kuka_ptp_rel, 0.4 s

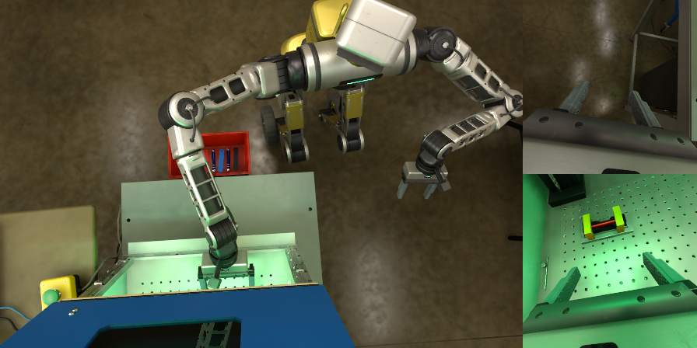R joints -31 123 21 89 -84 36 32, 581 -455 237, 71 -10 -70, -14 -99 0, 110. L joints 61 48 -61 132 -131 91 60, 436 142 114, 55 -12 -83, -21 -98 0, 72. Torso joints 301. Base. Camera 439 -352 1284, -13 4 -99, 20 98 1

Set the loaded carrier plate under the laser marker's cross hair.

R: PTP_REL {A1 19.30, A2 -7.24, A3 -8.15, A4 13.24, A5 -6.27, A6 9.15, A7 4.02}
L: PTP_REL {A1 -0.09, A2 0.04, A3 -0.04, A4 -0.04, A5 -0.08, A6 -0.12, A7 -0.03}
